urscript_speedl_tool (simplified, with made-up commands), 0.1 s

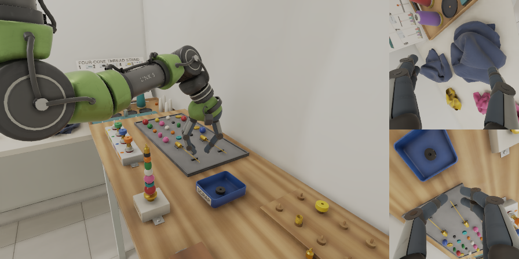R 18 318 595, -10 100 -1, -98 -10 -16, 23, tips 0 -21 146, 12 19 146, -12 19 146. L -646 271 1029, -5 83 56, -10 55 -83, 126, tips 0 75 145, 12 -74 147, -12 -74 147. Base. Camera 419, 0 40 92, 100 -1 0

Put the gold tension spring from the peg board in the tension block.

right: speedl(in_tool([0.179, -0.159, -0.002, -0.02, -0.01, 0.25]), a=5)
right: rq_move(209)
right: set_thumb([0.000, 0.000, 0.000])
right: set_index([0.000, 0.000, 0.000])
right: set_middle([0.000, 0.000, 0.000])
left: speedl(in_tool([0.000, 0.000, 0.000, 0.00, 0.00, 0.00]), a=5)
left: rq_move(0)
left: set_thumb([0.000, 0.000, 0.000])
left: set_index([0.000, 0.000, 0.000])
left: set_middle([0.000, 0.000, 0.000])
set_base([0.000, 0.000, 0.00])
